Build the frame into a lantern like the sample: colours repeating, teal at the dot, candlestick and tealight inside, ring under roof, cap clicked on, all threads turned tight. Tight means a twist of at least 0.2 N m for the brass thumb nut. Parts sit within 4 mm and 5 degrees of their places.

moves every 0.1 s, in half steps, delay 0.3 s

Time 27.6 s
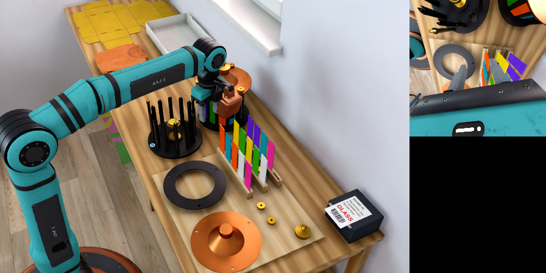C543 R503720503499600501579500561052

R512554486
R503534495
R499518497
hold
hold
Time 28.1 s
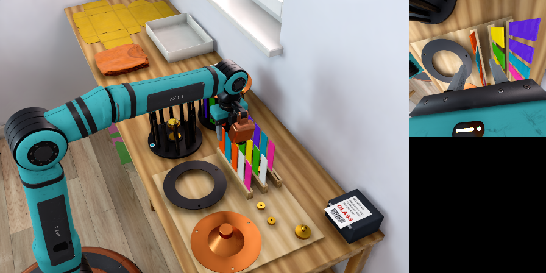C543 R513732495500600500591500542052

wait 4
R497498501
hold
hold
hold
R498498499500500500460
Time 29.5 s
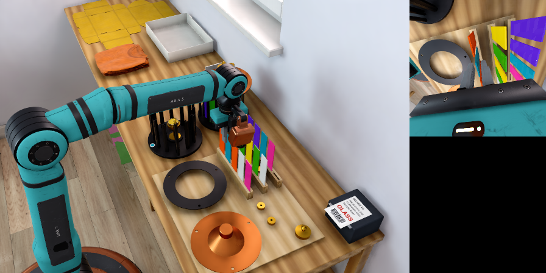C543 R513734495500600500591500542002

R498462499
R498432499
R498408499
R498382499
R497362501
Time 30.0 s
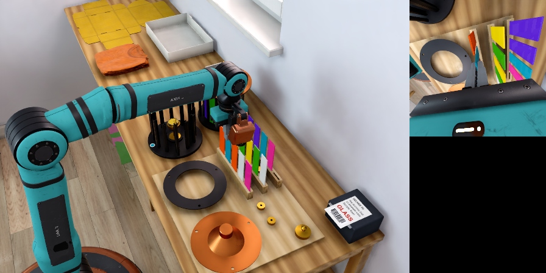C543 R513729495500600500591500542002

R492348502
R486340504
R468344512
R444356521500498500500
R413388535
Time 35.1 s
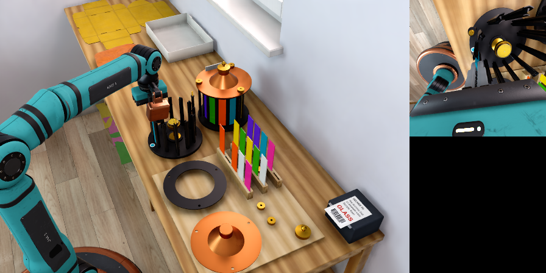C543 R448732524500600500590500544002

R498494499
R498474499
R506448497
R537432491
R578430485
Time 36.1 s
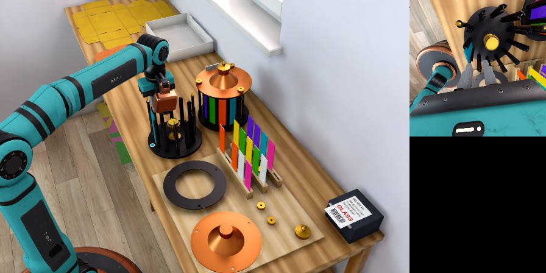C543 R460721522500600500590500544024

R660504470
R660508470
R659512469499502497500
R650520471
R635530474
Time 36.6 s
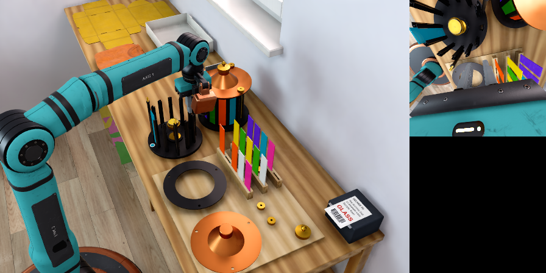C543 R491720516499600500590501543024

R601544480
R566554485
R534554492
R514546496
R503532499
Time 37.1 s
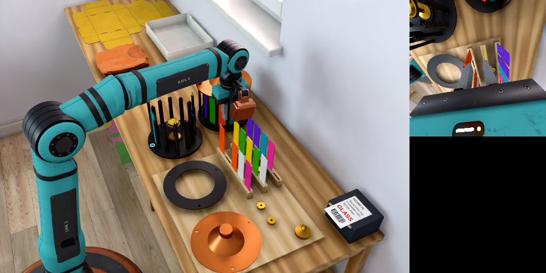C543 R518726512499600500591501542024

hold
hold
hold
hold
hold
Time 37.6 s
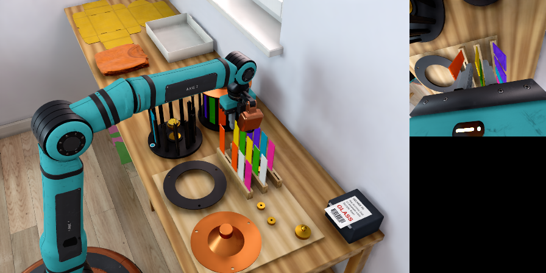C543 R521734511500600500591500542024

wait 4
R497496501500500500476
hold
hold
R498498499
R499484497
R499460497
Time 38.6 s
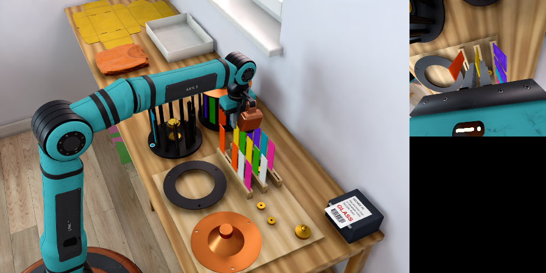C543 R521734511500600500591500542002

R498428499
R498398499500498500500
R491370499500492500500
R481350501500482500500
R457342503500474500500
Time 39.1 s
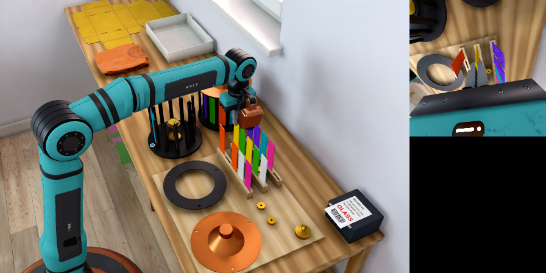C543 R521727511500600500591500542002

R426348504500470500500
R395368506500468500500
R364396507500466500500
R346424511502466501500
R333448510502466501500
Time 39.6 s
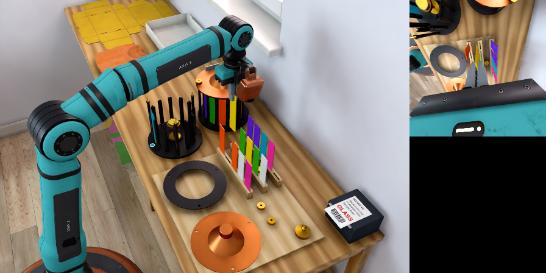C543 R514699512500600500584500554002

R327462512502466501500
R325474512499466502500
R330484511499468502500
R342494511499472502500
R369508508502478501500
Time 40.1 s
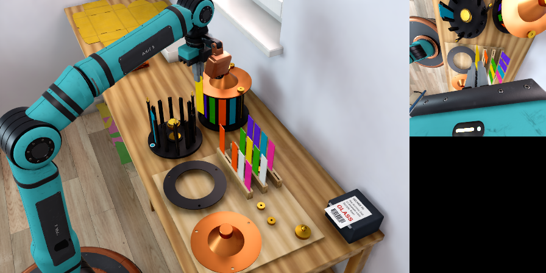C543 R483685514501600500569499572002

R406520504502486501500
R443522502
R472518500
hold
hold
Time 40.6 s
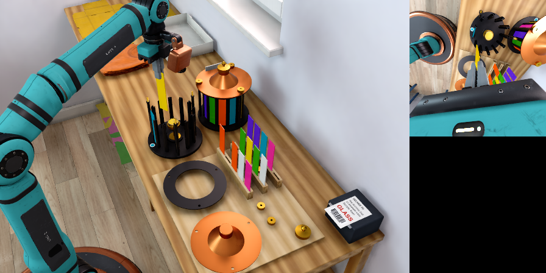C543 R456686516501600500557499582002

hold
hold
R498520499
R497542498
R497558498
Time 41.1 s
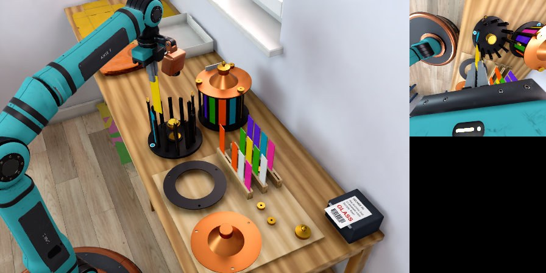C543 R454688517500600500556500583002

R498560496
R498550496
R498542496
R498544499
R498554499
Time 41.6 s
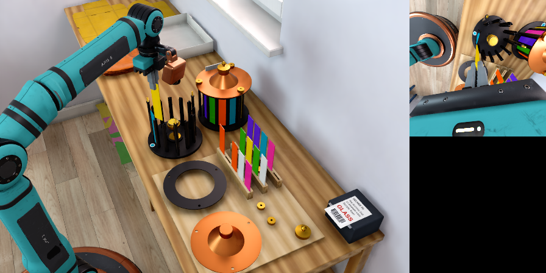C543 R454698517500600500556500583002

R498576499
R499592497
R499604497
R499606497
R499598497
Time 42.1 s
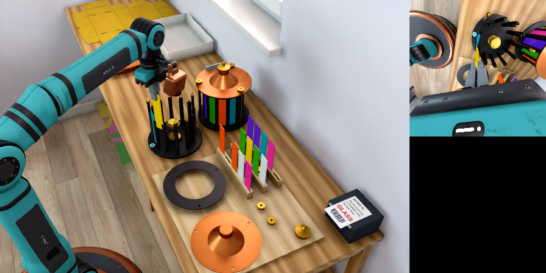C543 R454710517500600500556500583002

R499584497
R499560497
R499540497
R499520497
R498510499
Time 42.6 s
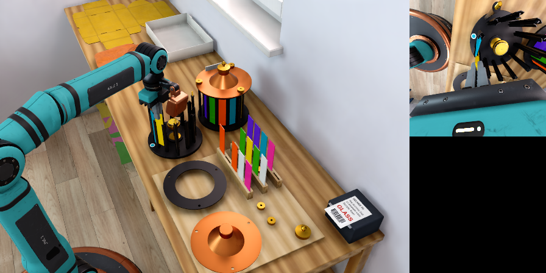C543 R454729517500600500556500583002

hold
hold
hold
R499498497500500500522
hold
hold
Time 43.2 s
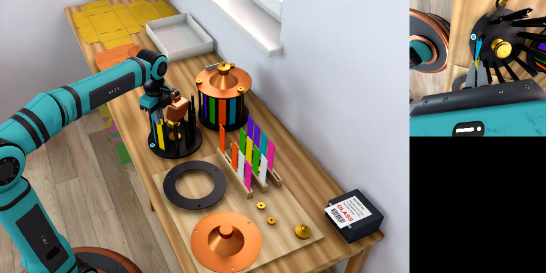C543 R454732517500600500556500583002

hold
R498484499
R499458497
R517430487500502500500
R545412466500508500500
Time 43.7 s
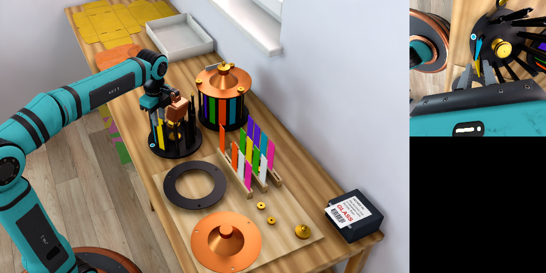C543 R454732517500600500556500583024

R577416443500516500500
R605438422500522500500
R622464408500526500500
R632486403500530500500
R636498400500530500500
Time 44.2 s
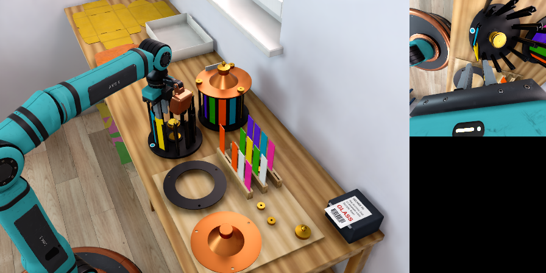C543 R462719511500600500560500580024

R637506399498530499500
R637512399498530499500
R637514399498532499500
R637516399498532499500
R637518399498530499500
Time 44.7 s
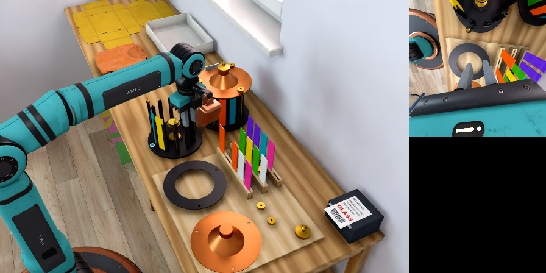C543 R488717493499600501574500567024

R633526401498530499500
R629532403499528497500
R610542418499522497500
R580552440499514497500
R549558463
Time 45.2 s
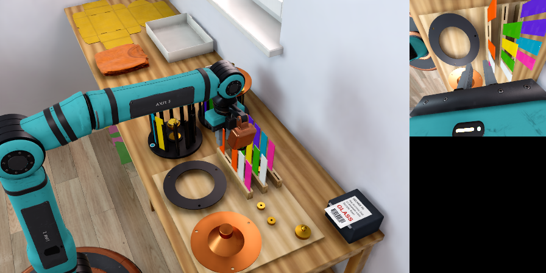C543 R514721474499600501587500550024

R524556482
R509544492498502499500
hold
hold
R497502501
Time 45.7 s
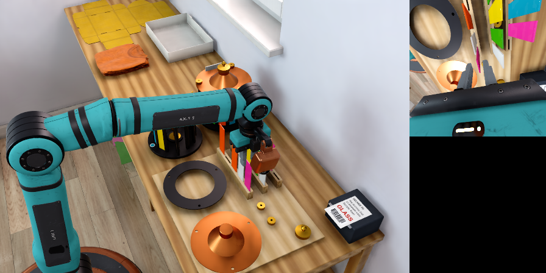C543 R528731464500600501590500543024

hold
hold
hold
hold
R498498499500500500476
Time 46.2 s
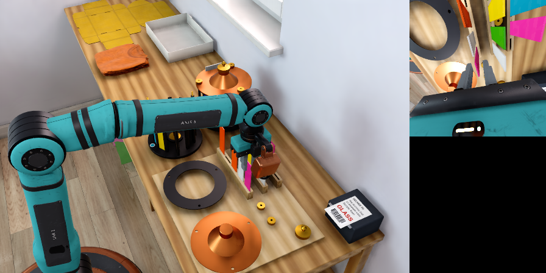C543 R528734464500600500591500542024

hold
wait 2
R497492501
R497472501
R497444501
R497410501500498500500
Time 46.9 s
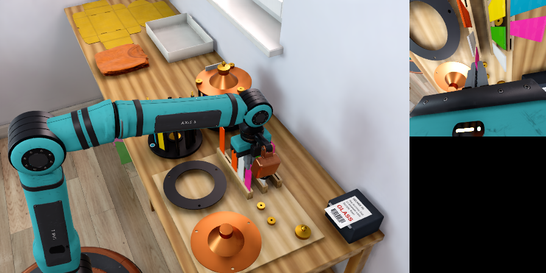C543 R528734464500600500591500542002

R498384499500494500500
R498358499500482500500
R497338501500470500500
R490328506500460500500
R478328515500454500500
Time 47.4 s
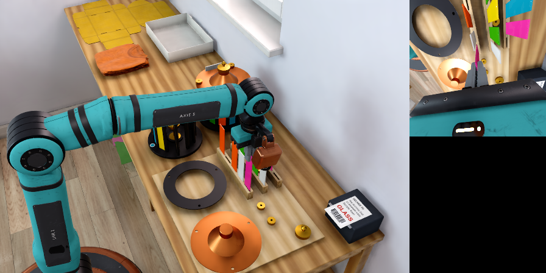C543 R528720464500600500590500544002

R451342534500450500500
R424362556500450500500
R396396576500450500500
R376432592500450500500
R363466601502450501500
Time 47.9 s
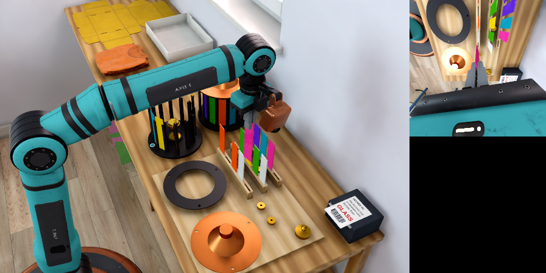C543 R524687467500600500574500567002

R359490606502448501500
R356504606502448501500
R355514608502448501500
R355520608502450501500
R358526607502452501500
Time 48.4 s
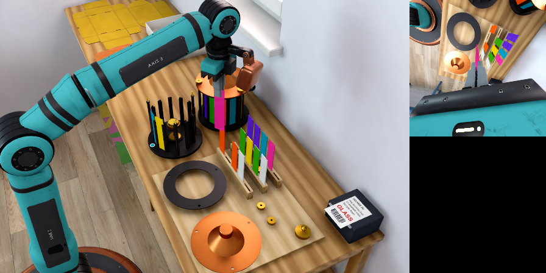C543 R500677485501600500547500588002

R367532599502456501500
R381536586502464501500
R410540564502474501500
R439538541
R466528522
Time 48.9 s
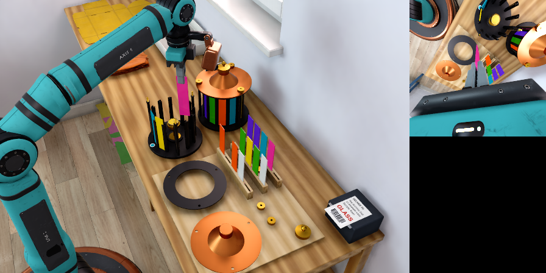C543 R473681506501600500516500599002

hold
R494506503
hold
hold
hold
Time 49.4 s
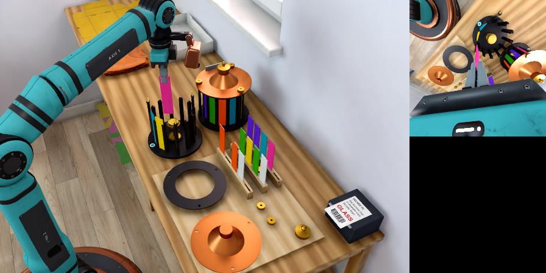C543 R463687513500600500507500600002

R499522497
R499544497
R498560496
R498560496
R498550496500500500500
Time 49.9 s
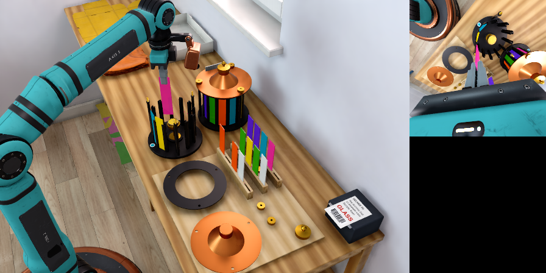C543 R463690514500600500507500600002

R498540496
R499544497
R499556497
R498576499
R498594499
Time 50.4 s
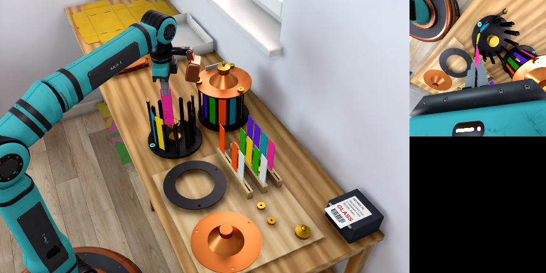C543 R463701513500600500507500600002

R498604499
R499606497
R499596497
R499582497
R498560499
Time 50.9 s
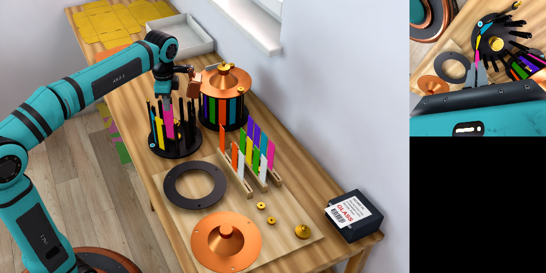C543 R463719514500600500507500600002

R498542499
hold
hold
hold
hold
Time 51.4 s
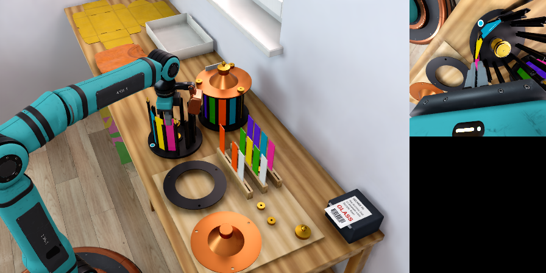C543 R463732514500600500507500600002

R499498497500500500522
hold
hold
hold
R498494499
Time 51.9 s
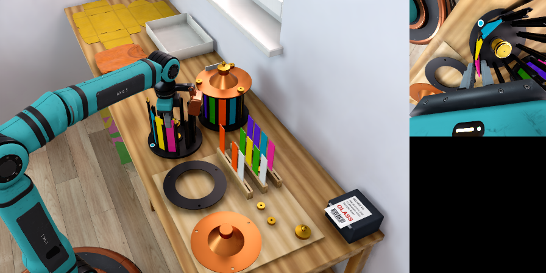C543 R463732513500600500507500600024

R498470499
R501438498500502500500
R514398499500514500500
R534374501500528500500
R572380502500546500500
R611406504500558500500
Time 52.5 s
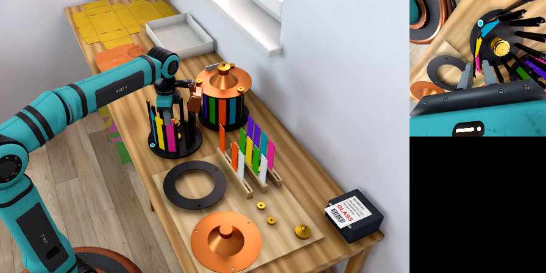C543 R464725513500600500509500600024

R642450505500566500500
R660490507500568500500
R667520506500568500500
R670536505500570500500
R670546505500570500500
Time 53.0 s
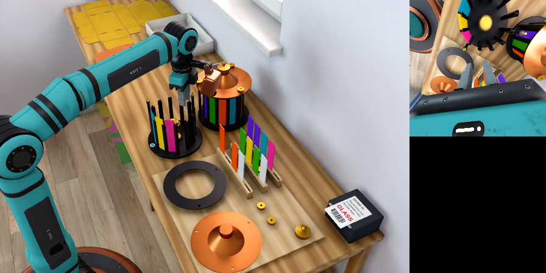C543 R484709515500600500545500590024

R667552506500570500500
R661560505498566499500
R648566504498560499500
R614572503498544499500
R575572502501526498500
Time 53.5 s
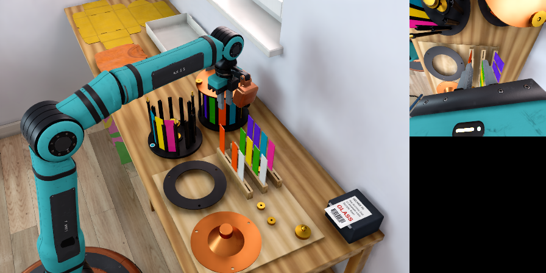C543 R517717516499600500580500560024

R539566500501512498500
R517554498
R505536499
hold
hold
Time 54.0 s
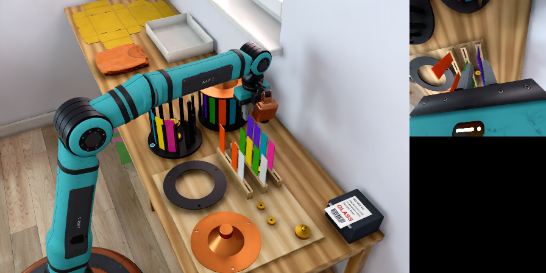C543 R533731517500600500590500543024

hold
hold
R498498499500500500476
hold
R498498499
hold
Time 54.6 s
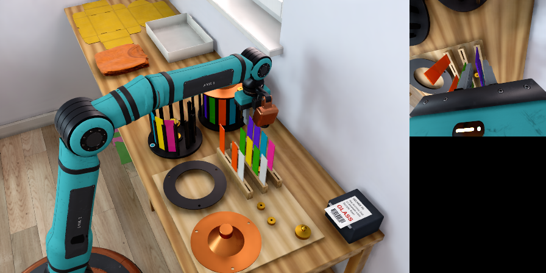C543 R533734517500600500591500543023

R498494499
R498476499
R498452499
R498424499
R496402500500494500500
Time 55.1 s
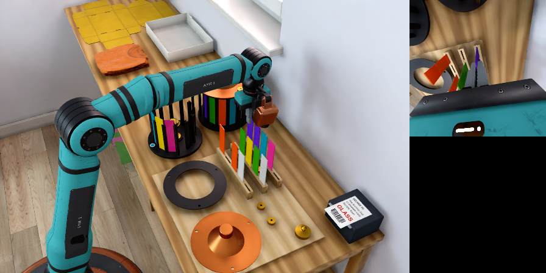C543 R533733517500600500591500543002

R485382498500474500500
R471368497500450500500
R451366497500432500500
R433372496500420500500
R411388495500416500500
